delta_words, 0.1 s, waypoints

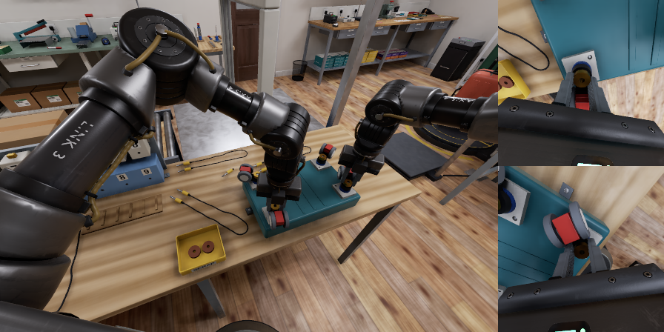R 334 492 431, 0 100 1, 90 0 -44, 24. L 77 493 326, 0 100 0, 99 0 -14, 26. Base. Camera 602, 0 70 71, 100 0 0

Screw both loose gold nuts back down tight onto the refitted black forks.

R right 2 down 1 near 4 cw 44 close 24 L left 4 away 2 cw 44 close 26
